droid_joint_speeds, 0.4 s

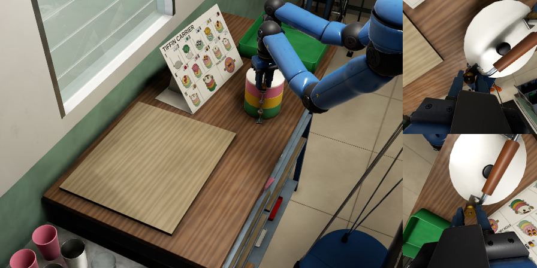R joints -7 42 57 0 -99 -147, 663 -140 1038, 0 0 -100, 43 90 0, 30. L joints -23 30 77 0 -107 -3, 568 13 1037, 0 0 -100, -43 -90 0, 30. Torso joints 832. Base. Camera -257 1217 2122, 50 -53 -68, -72 -69 0

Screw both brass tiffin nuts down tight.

[0.00, -0.01, 0.03, 0.00, 0.00, 0.07, 0.78, 0.00, 0.00, 0.01, 0.00, 0.00, -0.07, 0.78, 0.000, 0.000, 0.000, 0.000]
